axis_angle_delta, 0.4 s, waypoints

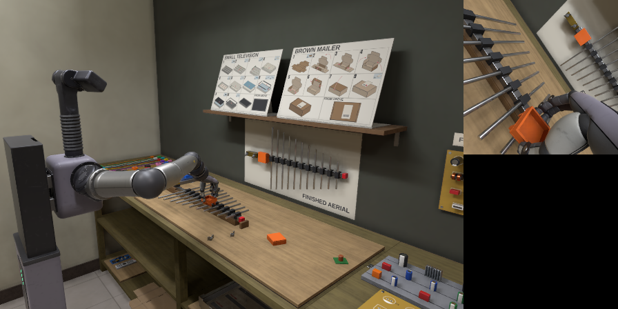R 485 -243 105, 0 -1 -100, 99 14 0, 39, tips 13 14 104, 20 65 105, 6 65 105, -9 36 48. Base. Camera -235 -1265 572, 62 75 -22, 77 -64 0

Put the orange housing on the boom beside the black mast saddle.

position: 3.1 16.5 0.0; rotation: 0.04 -0.02 -1.00 3.7; gripper: 2.4; thumb: 0.1 1.6 -0.3; index: -0.1 -0.9 -0.2; middle: 0.0 -0.8 -0.2; ring: 0.0 0.0 0.0
